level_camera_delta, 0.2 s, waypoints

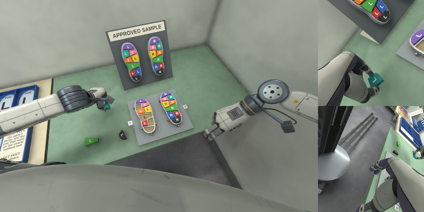R 239 519 209, -1 100 0, -94 -1 -33, 86, tips 15 -4 124, 24 98 126, 6 98 126, -10 40 66, -22 39 60. L -250 550 355, -1 100 -1, -1 -1 -100, 12, tips 15 -28 124, 15 -65 125, 6 -44 63, -10 -42 56, -22 -41 51. Base. Head 10 57. Camera 625, 0 84 54, 100 0 0

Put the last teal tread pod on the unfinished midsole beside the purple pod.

R500500500500500500501t500500500i500500500m500501500r500500500l500500500 L537500507500541499488t501489497i502510497m500500500r499499499l500499499 B500500500
